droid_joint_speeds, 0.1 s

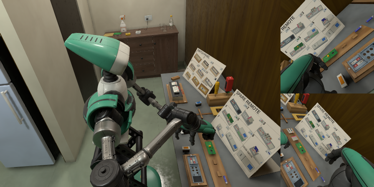R joints 121 87 -106 130 -94 63 -158, 412 -253 316, 1 0 -100, 91 41 1, 66, tips 16 6 125, 23 87 126, 6 87 126, -10 40 66, -21 39 60. L joints 34 13 -64 115 -1 -99 61, 383 -54 117, 2 2 -100, -100 6 -2, 38, tips 15 -10 124, 15 -83 125, 6 -44 74, -10 -40 66, -21 -39 59. Torso joints 325. Base. Camera 213 -852 993, -6 83 -56, 99 0 -10

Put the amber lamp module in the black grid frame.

[0.00, 0.01, 0.00, -0.01, 0.01, -0.01, -0.02, 0.31, 0.000, 0.000, 0.000, 0.000, 0.000, 0.000, 0.000, 0.000, 0.000, 0.000, 0.000, 0.000, 0.000, 0.000, 0.000, -0.14, 0.02, -0.11, -0.27, -0.15, 0.33, 0.11, 0.60, 0.000, 0.000, 0.000, 0.000, 0.000, 0.000, 0.000, 0.000, 0.000, 0.000, 0.000, 0.000, 0.000, 0.000, 0.000, 0.000, 0.000, 0.000, 0.00]
